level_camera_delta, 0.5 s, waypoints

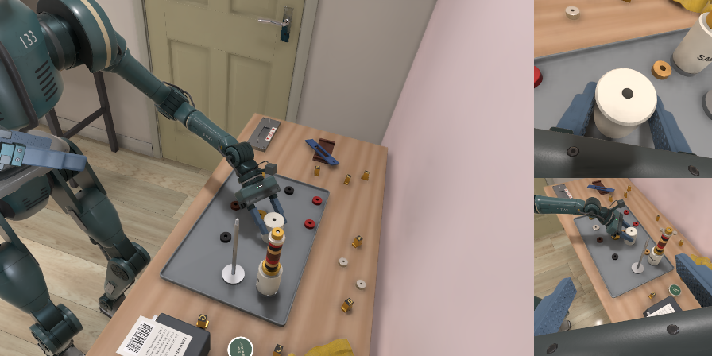R -264 329 395, 65 56 52, 73 -28 -62, 110. L 91 704 617, 50 58 -64, -79 0 -61, 54. Base. Camera 758, 7 66 75, 99 -10 0

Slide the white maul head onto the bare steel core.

L475319468500521500493
